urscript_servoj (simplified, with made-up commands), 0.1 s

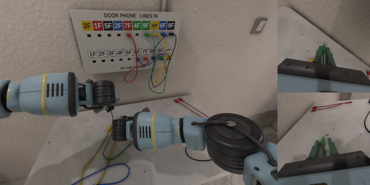R joints 120 -5 -110 67 42 -102 -59, 652 -52 776, 61 -61 -51, -70 -71 0, 28. L joints 136 28 -106 95 -127 79 115, 680 175 872, 66 26 -71, 56 -79 24, 12. Torso joints 284. Base. Head 2 31. Camera 241 3 1208, 86 3 -51, 3 -100 0
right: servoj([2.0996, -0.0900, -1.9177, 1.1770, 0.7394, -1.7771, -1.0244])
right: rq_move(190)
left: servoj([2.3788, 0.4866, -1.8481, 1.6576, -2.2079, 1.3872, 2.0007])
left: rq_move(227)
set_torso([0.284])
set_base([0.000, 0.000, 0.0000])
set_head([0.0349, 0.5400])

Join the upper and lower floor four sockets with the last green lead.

right: servoj([2.0554, -0.1341, -1.9259, 1.0417, 0.7301, -1.7533, -1.0275])
left: servoj([2.3792, 0.4870, -1.8480, 1.6586, -2.2081, 1.3872, 2.0011])
left: rq_move(255)
